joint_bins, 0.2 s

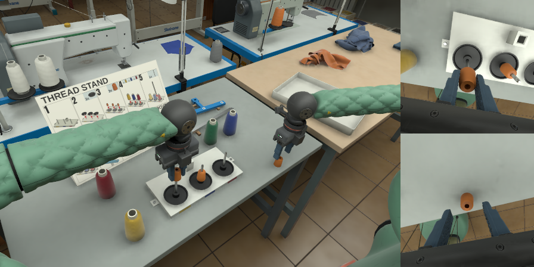R joints 115 80 -122 137 -93 82 -124, 507 -382 64, 0 0 -100, 0 -100 0, 52. L joints 98 34 -96 124 -85 85 -91, 586 18 127, 0 0 -100, 0 -100 0, 26. Torso joints 543. Base. Camera 164 304 745, 57 -48 -67, -59 -80 8

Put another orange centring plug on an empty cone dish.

121 127 125 127 120 121 129 120 128 128 125 128 127 126 128 53 128 128 128 128
